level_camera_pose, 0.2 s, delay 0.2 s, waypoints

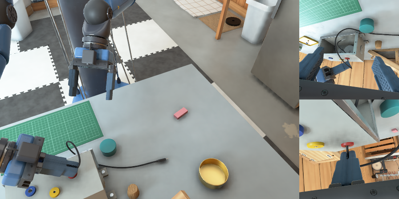R -180 483 227, 84 54 5, -7 1 100, 3. L -167 459 436, -10 69 -72, 99 0 -14, 94. Camera 616, -1 74 67, 100 1 0
R455621307584554505493501600003 L458615359490569428599500486094

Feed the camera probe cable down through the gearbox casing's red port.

R455622306582556505494500600000
